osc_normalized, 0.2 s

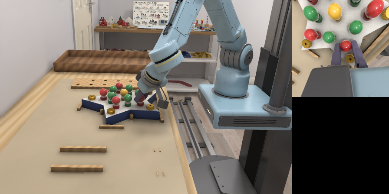R 483 313 838, 39 -37 -84, -70 -71 -1, 25. Base. Camera 493 1129 1181, -4 -92 -38, -100 3 3

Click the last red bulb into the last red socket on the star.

[0.000, 0.001, 0.021, -0.005, -0.001, -0.002, -0.11, 0.000, 0.000, 0.000]
